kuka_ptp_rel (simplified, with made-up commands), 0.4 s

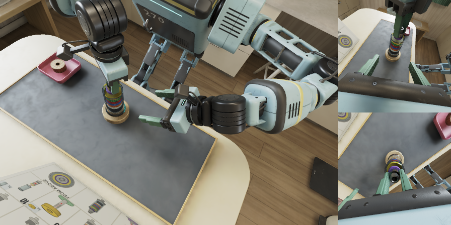R joints 152 1 -106 75 -56 85 98, 506 48 1017, 0 0 -100, -50 -87 0, 27. L joints -36 117 71 108 145 -51 121, 498 174 1014, 6 -82 -57, -100 -7 -1, 82. Torso joints 344. Base. Camera 742 280 1476, -48 -11 -87, -49 86 16

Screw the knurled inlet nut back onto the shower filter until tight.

R: PTP_REL {A1 4.79, A2 -1.65, A3 -7.07, A4 0.09, A5 7.65, A6 -4.48, A7 39.63}
R: GRIP(16.1)
L: PTP_REL {A1 0.07, A2 -0.02, A3 0.02, A4 0.02, A5 0.00, A6 -0.03, A7 0.05}
